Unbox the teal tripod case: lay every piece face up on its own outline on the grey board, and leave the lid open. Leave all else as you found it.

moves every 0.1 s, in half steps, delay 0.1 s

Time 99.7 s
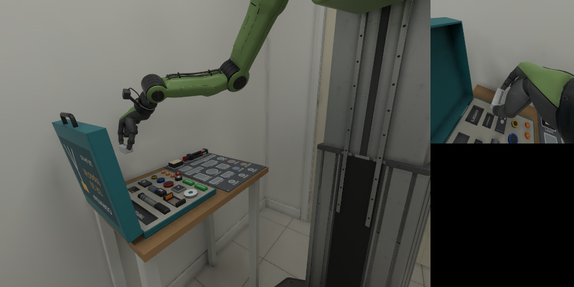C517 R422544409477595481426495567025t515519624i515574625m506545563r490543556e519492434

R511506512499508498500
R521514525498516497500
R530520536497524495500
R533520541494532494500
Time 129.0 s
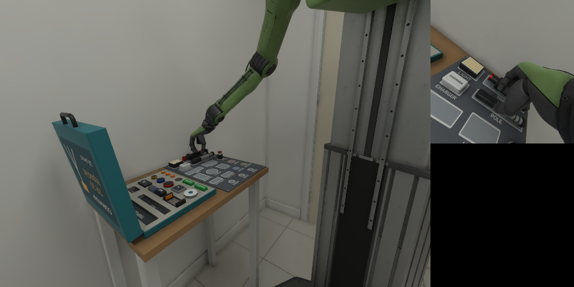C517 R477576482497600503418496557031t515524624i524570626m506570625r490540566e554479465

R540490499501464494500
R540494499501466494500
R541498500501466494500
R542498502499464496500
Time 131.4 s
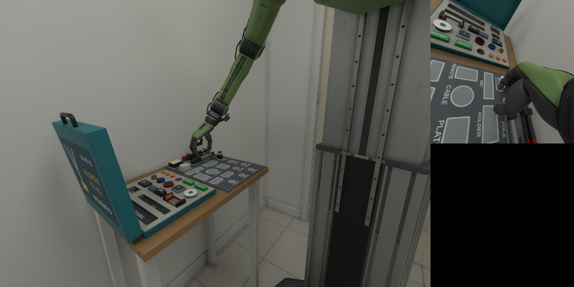C517 R481573461501600505408503462035t515522624i524572626m506572625r490540566e540463468

B500500580
R499500498 B500500579
B500500576
B500500571
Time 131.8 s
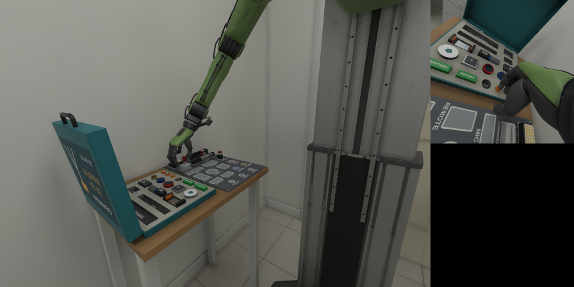C517 R462573434500600506419504442035t515522624i524572626m506572625r490540566e518463454

B500500564
B500500556
R500500502 B500500546
B500500535
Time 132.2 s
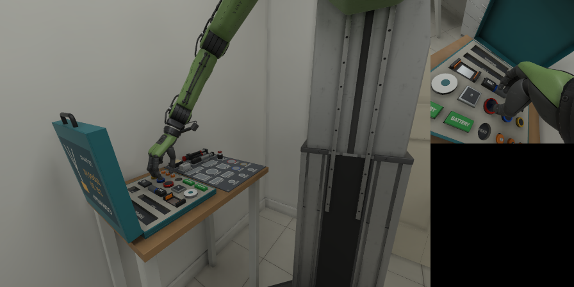C517 R451573409499600506432504427035t515522624i524572626m506572625r490540566e502463439

R502500502 B500500522
R502500502 B500500509
R502500504
hold
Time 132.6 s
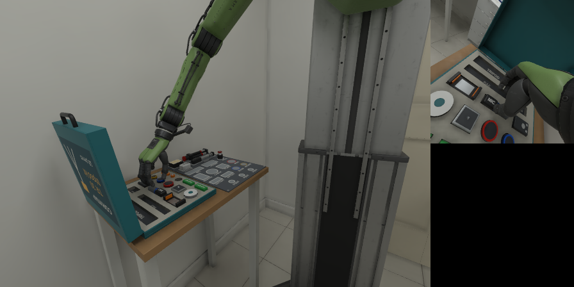C517 R449573399499600506437504422035t515522624i524572626m506572625r490540566e497463433

hold
hold
hold
R500514498500502504500
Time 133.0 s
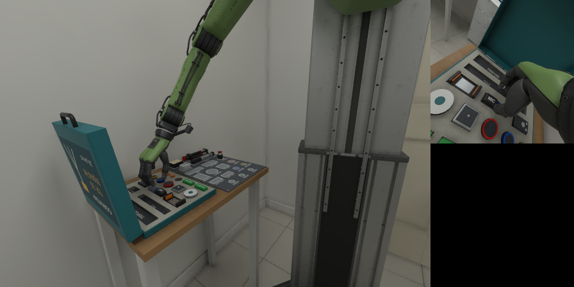C517 R449573400499600506437504422035t515522624i524572626m506572625r490540566e498463433

R502528498500504506500
R504536498500506508500
R502534498500506508500
R500528498
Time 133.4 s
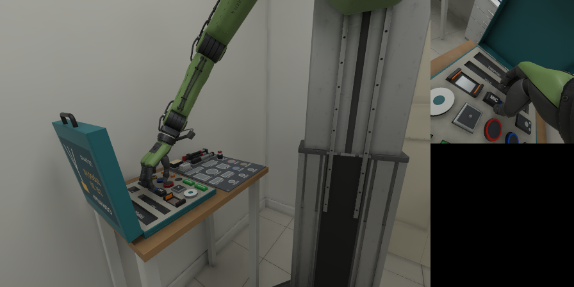C517 R449578399495600505435501424035t515522624i524572626m506572625r490540566e501469432

R500518498500502504500
R500512500
R500508500
hold
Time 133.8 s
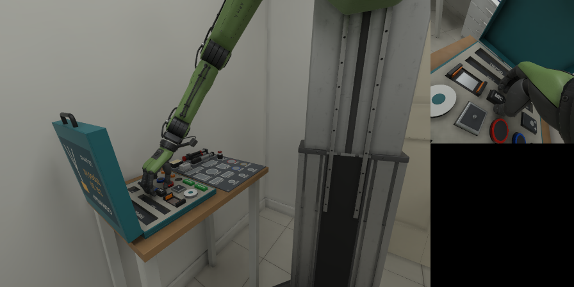C517 R449582399492600505434499425035t515522624i524572626m506572625r490540566e504474429

hold
hold
Rt500505500i500494500m500495500
hold
Rt500505500i500494500m500495500
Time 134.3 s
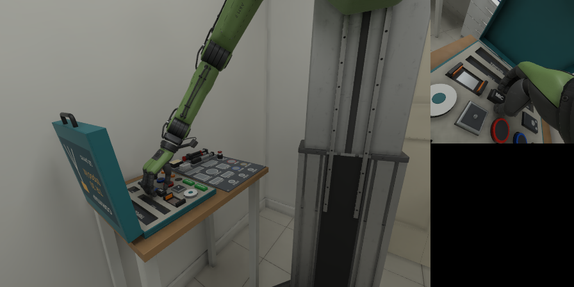C517 R449583399492600505433499425029t515524624i524569626m506569625r490540566e505475429

Rt500504500i500494500m500495500
Rt500501500i500494500m500495500
Ri500498500m500499500
Rt501509498i499496498m500498498r500500499
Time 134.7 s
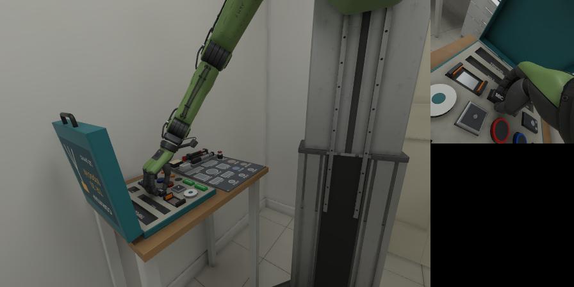C517 R449583399492600505433499425023t515526625i524564626m506564626r490540566e504474429

Rt502517495i499494497m500495497r500500497
R502502500500500500500t502522493i498490496m500492496
Rt502520494r500500497
Rm500491497r500500497
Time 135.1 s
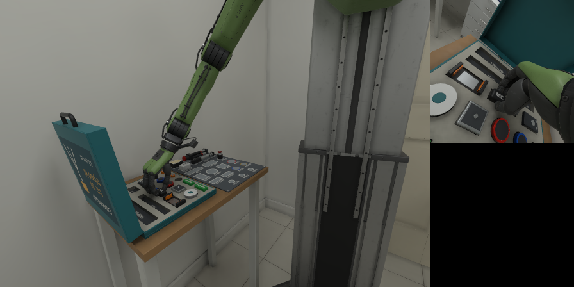C517 R449583399492600505433499425021t515529624i524564625m506565625r490540563e505475429

hold
Rr500500497
hold
Rr500501497
R500498500
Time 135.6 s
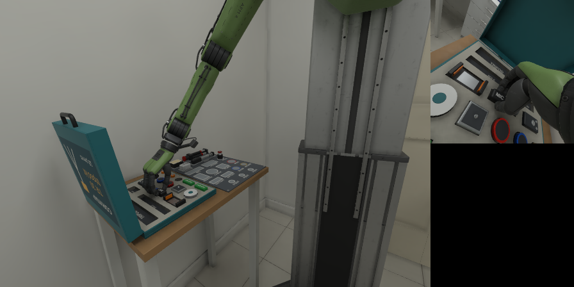C517 R449583399492600505433499425021t515528624i523564625m507564625r490540559e505475429

R500496500
R500492500r500501499
R500488500500500498500
R500478500502500496500
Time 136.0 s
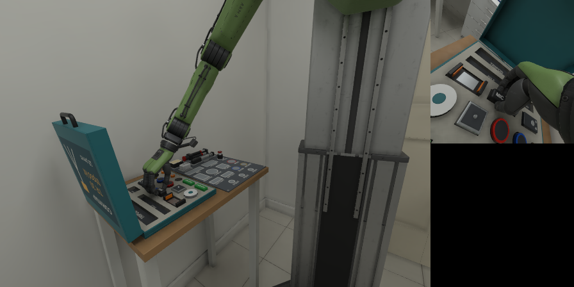C517 R449582399492600505434499425021t515528624i523564625m507564625r490541557e504474429

R498466500502502492500i499490497r499501499
R498462502502512488500
R502470508505524486500
R505482516508532488500
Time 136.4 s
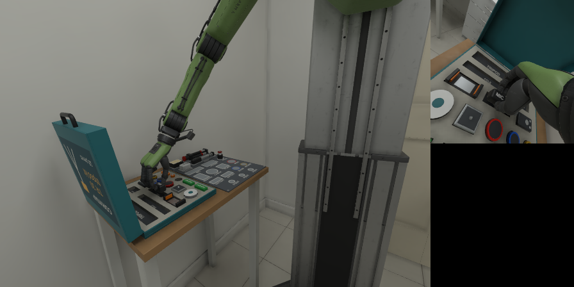C517 R449576399498600507431504428021t515528624i524564625m507564625r489543556e500466432

R505488522508536490500
R507492526506538494500
R507496526506538496500
R507498528506538498500
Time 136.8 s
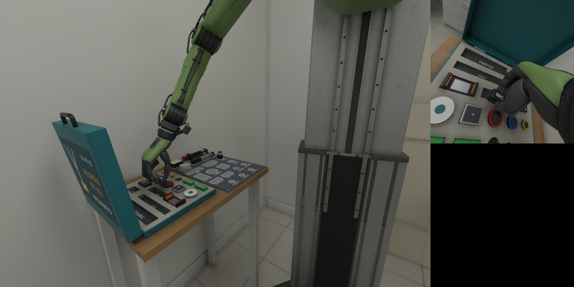C517 R450574404508599511416512448021t515528624i524564625m507565625r489543556e497460434

R507496528506538500500
R509496526506538500500
R509498528504538502500
R509500528504538504500
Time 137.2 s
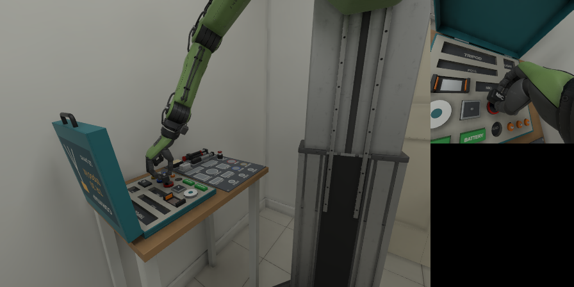C517 R452573410512598513405515474021t515528624i524564625m507565625r489543556e497459435

R509500528504538506500
R509500528504538506500
R509498528504538508500
R511498528504538508500
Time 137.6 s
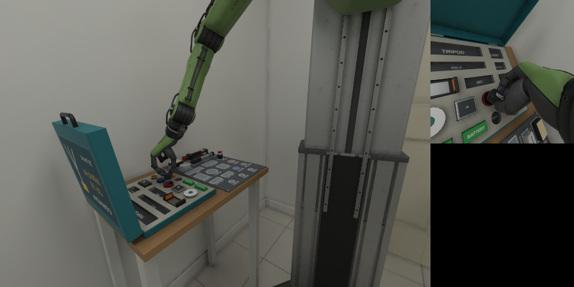C517 R453573416512599512401512502021t515528624i524564625m507565625r489543556e499459436

R511500528502538508500
R511500528502538510500
R509498526502536512500
R509498528502534510500
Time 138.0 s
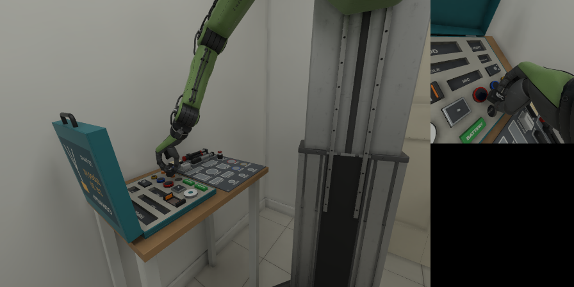C517 R455573422508599510405505530021t515528624i524564625m507565625r489543556e502461437

R511500530504532510500
R509500526504524508500
R506500512t503519494
hold
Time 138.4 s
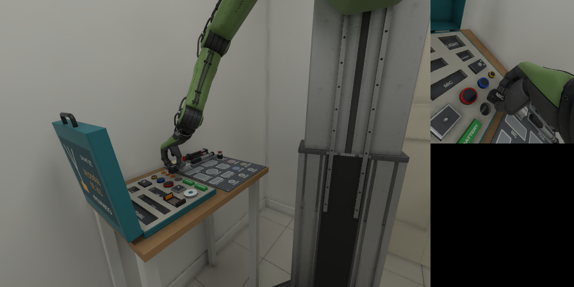C517 R457573428503599511414497550021t515528624i524564625m507565625r489543556e505463438

R500500500500500500500
hold
hold
B500500495
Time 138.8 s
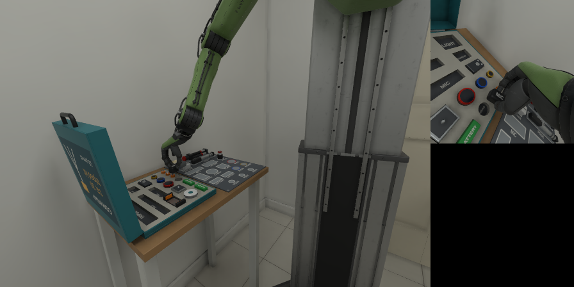C517 R457573428503599511414497551021t515528624i524564625m507564625r489543556e505463438

B500500481
R502500500 B500500462
R504500504 B500500449
B500500448
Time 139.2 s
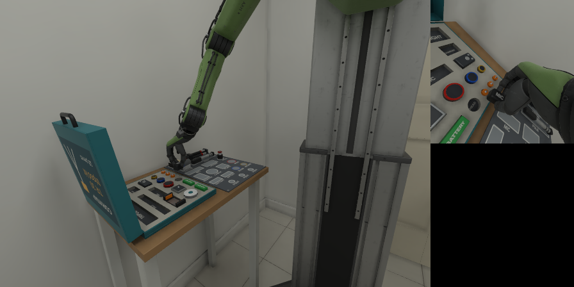C517 R462573437504599511418497557021t515528624i524564625m507564625r489543556e509463442

B500500458
B500500476
R497498494
hold
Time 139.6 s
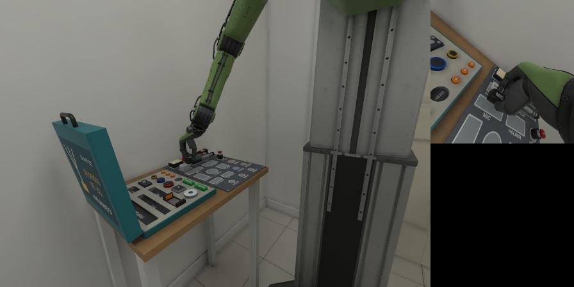C517 R470573451505599510425497566021t515528624i524564625m507564625r489543556e519463451

hold
hold
hold
hold
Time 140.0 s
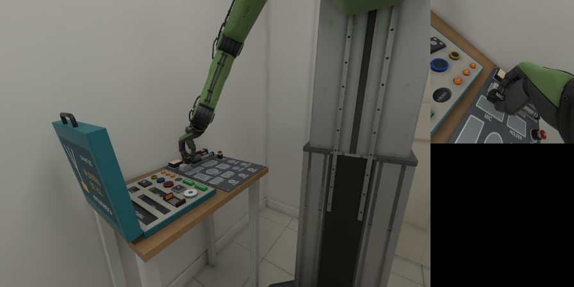C517 R470573450505599510424497565021t515528624i524564625m507564625r489543556e518463451

hold
R500502498
R500516500
R500532500498502498500
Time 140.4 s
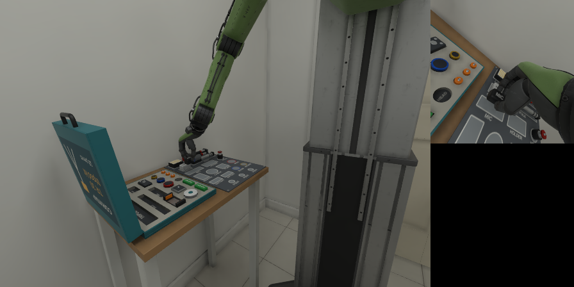C517 R470573450505599510424497565021t515528624i524564625m507564625r489543556e518463451

R500540500498504498500
R498538498498502498500
R498528498500502498500
R498518500
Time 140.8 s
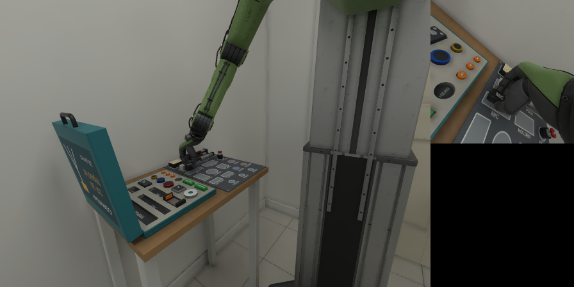C517 R469581450507599508425500567021t515528624i524564625m507564625r489543556e521471447

R500512502
R500506500t502515496i499493498m499493497
R500502500500500500500t501505499i500498499m500498499
Rt500499500i500501500m500501500
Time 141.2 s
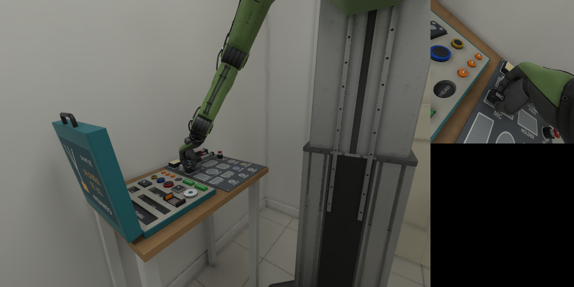C517 R469584450508599509426500567021t516528624i524564625m506564625r489543556e522474445

Rt500498500i500502500m500502500
Rt500497500i500503500m500503500
R502500500t500496500i500504500m500504500
Ri500504500m500504500r500498504
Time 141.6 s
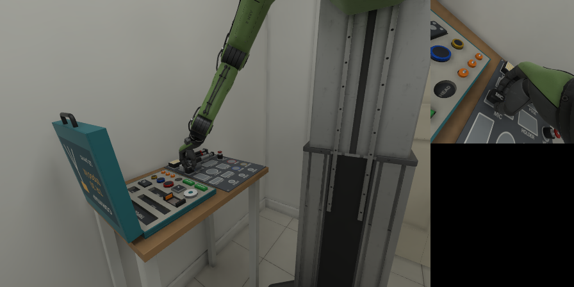C517 R469584450508599508426500567027t516525624i524567625m507567625r489543556e522474445

Rm500503500r501499505
Rr501500506
Rr500499506
Rr500499505
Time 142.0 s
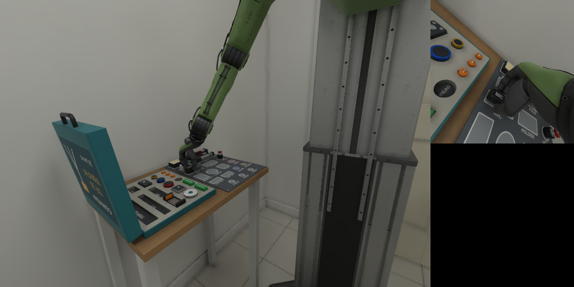C517 R469584450508599508426500567033t515523624i524571625m507571625r490542561e522474445

Rr500499503
hold
R500496498
R500480498500500502500r500500501
R503462494501502504500
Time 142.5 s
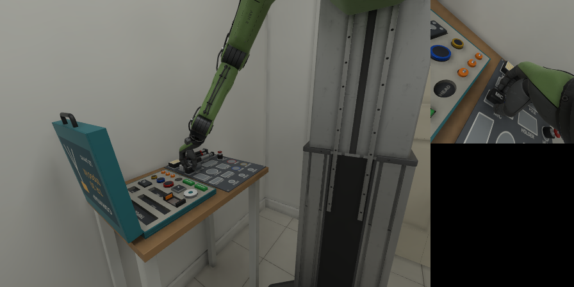C517 R469584450508599508426500567033t515522624i524571625m507571625r490540565e522474445

R512464466499512506500
R522476435497524508500t500496500i499505500m500505500
R525488416495532511500t500487500i499513500m500513500
R527494412493532509500t500479500i500521500m500520500
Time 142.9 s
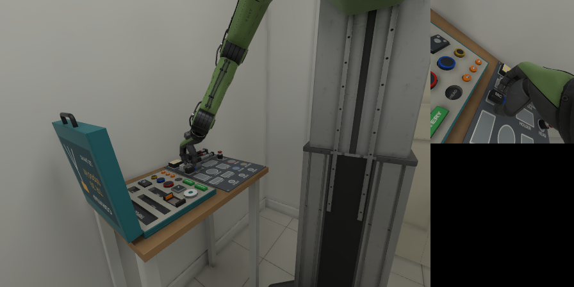C517 R471577443504600507432497573035t515522624i524572625m507572625r490540566e522470447

R524500420493528507500t500480500i500519500m500519500
R520502437494522503500i500512500
R511502464498512500500
R504502487
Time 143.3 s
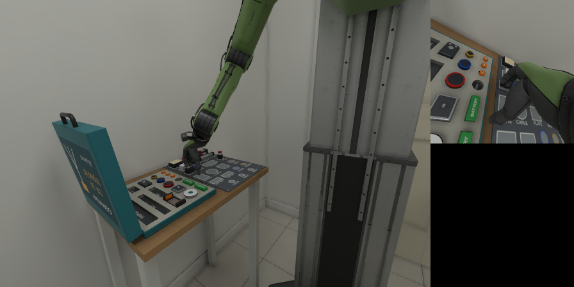C517 R476576426499600503449497586080t515499624i524595626m507594625r490540566e526478443

R502502498
hold
B500500501
B500500510
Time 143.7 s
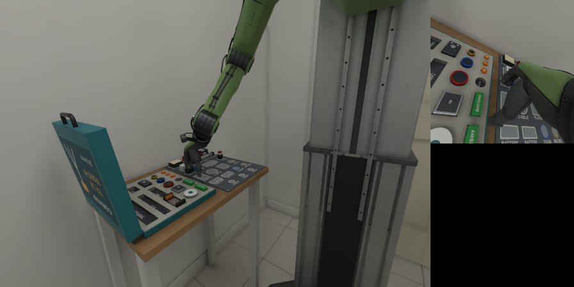C517 R476577425500600502450498587083t515498624i524596626m507596625r490540566e526479442

B500500526
B500500544
R498498496 B500500557
B500500565
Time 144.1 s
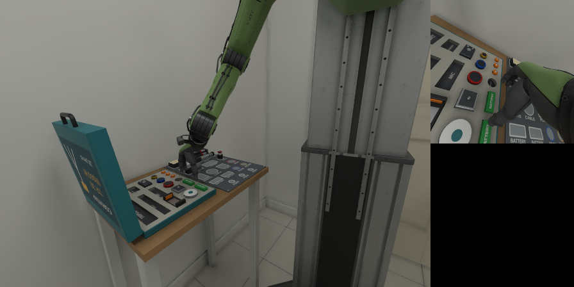C517 R472577415499600502442498582083t515498624i524596626m507596625r490540566e521479438

B500500568
R500500498 B500500563
B500500553
R502500502 B500500538
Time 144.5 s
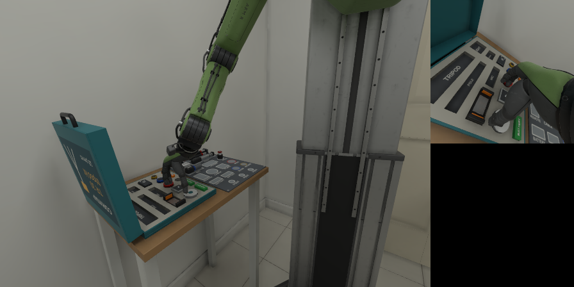C517 R465576391499600502428498569083t515498624i524596626m507596625r490540566e509479424

B500500520
R501500504
hold
hold
